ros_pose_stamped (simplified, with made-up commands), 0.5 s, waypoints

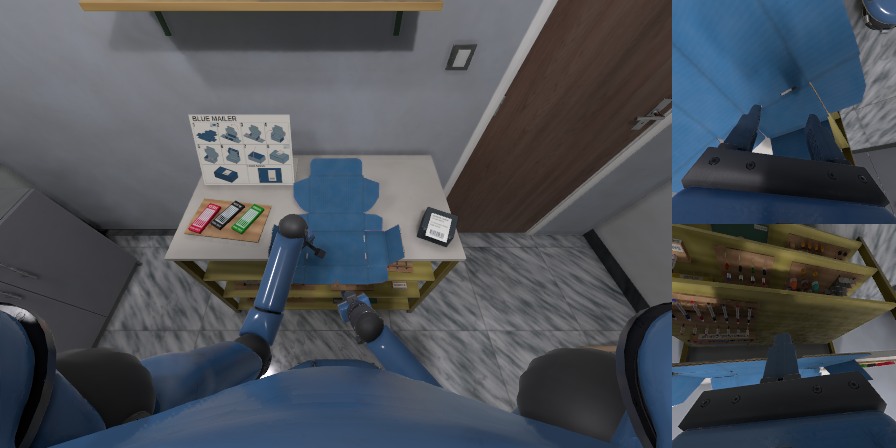R 382 -31 794, 62 25 -74, -39 92 -1, 0. L 529 122 872, 27 3 -96, -68 71 -16, 63. Base. Head 0 55. Camera 102 0 1628, 57 0 -82, 0 -100 0
right_pose: {position: {x: 0.3820, y: -0.0315, z: 0.7941}, orientation: {x: -0.187, y: 0.915, z: 0.065, w: 0.352}}
right_gripper: {position: 0.0000}
left_pose: {position: {x: 0.5285, y: 0.1221, z: 0.8720}, orientation: {x: -0.376, y: 0.917, z: -0.036, w: 0.130}}
left_gripper: {position: 0.0630}
base: {forward: 0.0000, left: 0.0000, turn_left: 0.000}
head: {pan: 0.000, tilt: 0.960}

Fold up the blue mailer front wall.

right_pose: {position: {x: 0.3896, y: -0.0141, z: 0.7833}, orientation: {x: -0.200, y: 0.912, z: 0.077, w: 0.349}}
left_pose: {position: {x: 0.5575, y: 0.0767, z: 0.8585}, orientation: {x: -0.509, y: 0.857, z: -0.081, w: 0.031}}
left_gripper: {position: 0.0560}
base: {forward: -0.0001, left: 0.0000, turn_left: 0.000}
head: {pan: 0.001, tilt: 0.960}
